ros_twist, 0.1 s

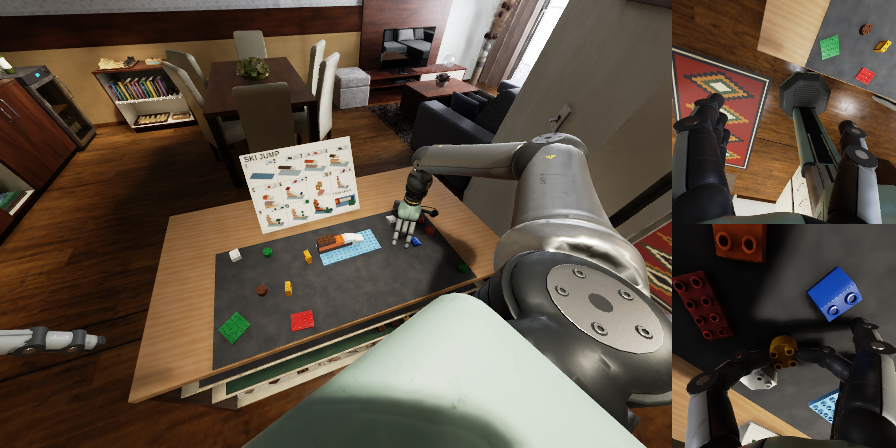R 465 -577 22, 1 1 -100, -65 76 0, 25, tips 0 -23 128, 23 79 145, 0 20 130, -23 84 143. L 351 249 384, 0 0 -100, 0 -100 0, 126, tips 0 76 145, 23 -74 147, 0 -74 147, -23 -74 147. Base. Head -33 48. Camera 120 -45 690, 56 -36 -74, -54 -84 0

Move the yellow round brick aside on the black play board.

right_twist: {linear: {x: 0.000, y: 0.000, z: 0.000}, angular: {x: 0.00, y: 0.00, z: 0.00}}
right_gripper: {position: 0.011}
right_thumb: {thumb_x: 0.000, thumb_y: 0.000, thumb_z: 0.000}
right_index: {index_x: 0.000, index_y: -0.023, index_z: 0.011}
right_middle: {middle_x: 0.000, middle_y: 0.000, middle_z: 0.000}
right_ring: {ring_x: 0.000, ring_y: 0.000, ring_z: 0.000}
left_twist: {linear: {x: 0.001, y: 0.004, z: -0.001}, angular: {x: 0.00, y: 0.00, z: 0.00}}
left_gripper: {position: 0.126}
left_thumb: {thumb_x: 0.000, thumb_y: 0.000, thumb_z: 0.000}
left_index: {index_x: 0.000, index_y: 0.000, index_z: 0.000}
left_middle: {middle_x: 0.000, middle_y: 0.000, middle_z: 0.000}
left_ring: {ring_x: 0.000, ring_y: 0.000, ring_z: 0.000}
cmd_vel: {linear: {x: 0.000, y: 0.000}, angular: {z: 0.00}}
head: {pan: 0.00, tilt: 0.00}
